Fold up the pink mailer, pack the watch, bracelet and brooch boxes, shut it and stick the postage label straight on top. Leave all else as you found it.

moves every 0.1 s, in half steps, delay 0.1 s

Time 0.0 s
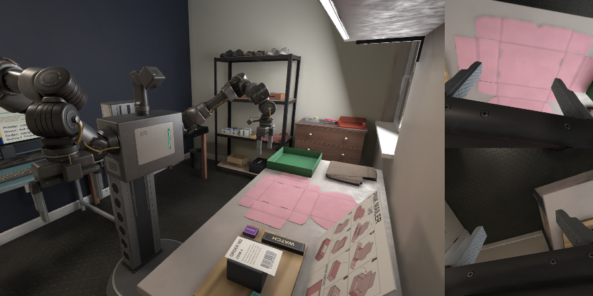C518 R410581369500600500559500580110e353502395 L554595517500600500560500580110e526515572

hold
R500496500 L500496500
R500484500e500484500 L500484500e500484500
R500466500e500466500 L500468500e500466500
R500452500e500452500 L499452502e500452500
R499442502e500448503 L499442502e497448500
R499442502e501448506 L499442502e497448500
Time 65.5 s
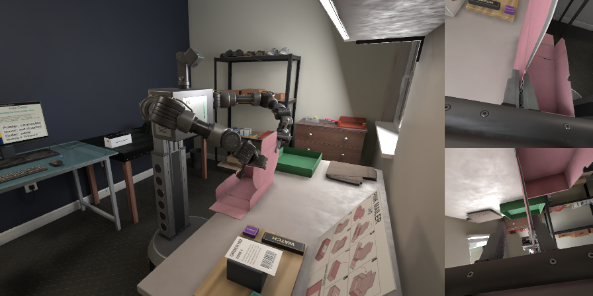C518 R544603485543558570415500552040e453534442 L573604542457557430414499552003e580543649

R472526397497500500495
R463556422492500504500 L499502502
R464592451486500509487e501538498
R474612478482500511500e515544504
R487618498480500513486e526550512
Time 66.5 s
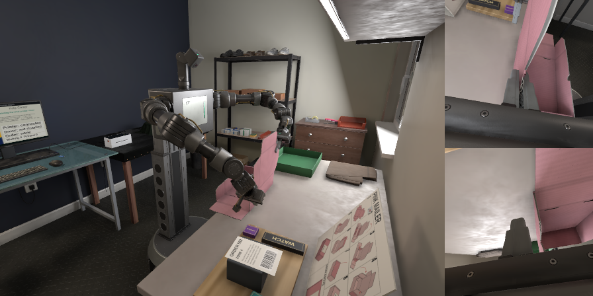C518 R540644472533577554414500552000e461551446 L573604542457557430415499552003e580542649

R486532559486504502500e494516498
R463514550484506491500
R452506541483508480500
R454506541478510476500
R464508545474510475500
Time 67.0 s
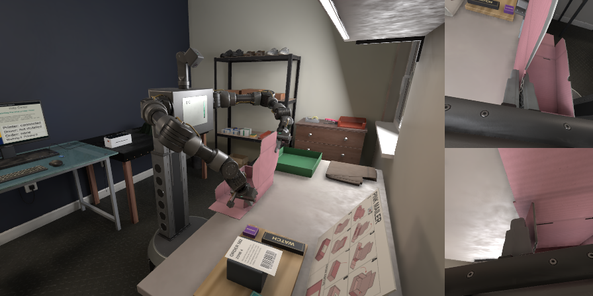C518 R532651485542582539418516556000e455555444 L572604542456557431415499553003e580541648

R477508550470512477500
R485508554470512480500
R496508559472510487500
R508510563475508496500e565512536
R525508564478506503500e592500554
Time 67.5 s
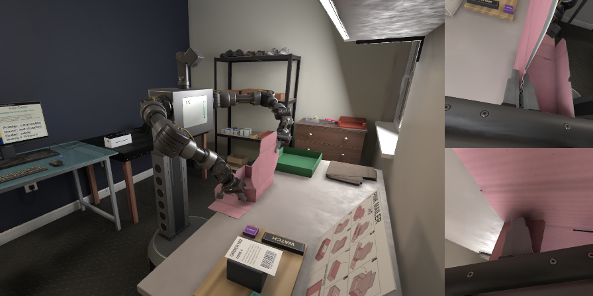C518 R529653499556581516427539556000e458560446 L572604542456557431415499553003e580541648

R540504560481506508500e602490564
R554500548484504508500e597488570
R564500538490502507500
R570500520494502505500
R571498508
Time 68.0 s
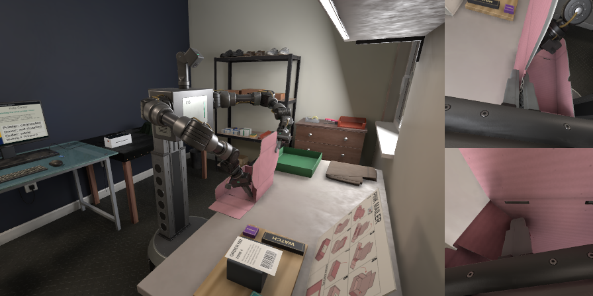C518 R542653510551586504426542553000e479558461 L573604542457557431415499552003e580541648

R547498500
R514500498
R465500494
R425500484498496499500e462494461
R408500463494488501500e447484448
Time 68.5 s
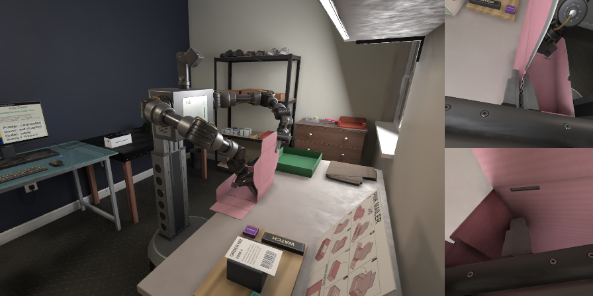C518 R541653509551586504426542552000e478558460 L573604542457557430415499552003e580541649

R417498441490478503500
R441492418489472504500e421482439
R451490411490470507500e416484439
R434490428491470508500e415486447
R404494458494474508500e407494448
